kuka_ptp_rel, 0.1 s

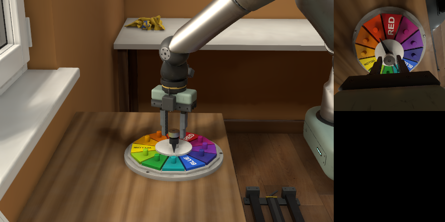R joints -48 47 -57 113 53 51 73, 510 38 75, 0 0 -100, -93 36 0, 41. Torso joints 496. Base. Camera 500 1226 603, 2 -93 -37, -100 -3 0

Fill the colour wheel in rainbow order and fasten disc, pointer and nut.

PTP_REL {A1 1.76, A2 -1.62, A3 2.83, A4 0.02, A5 -2.73, A6 -1.71, A7 -11.06}
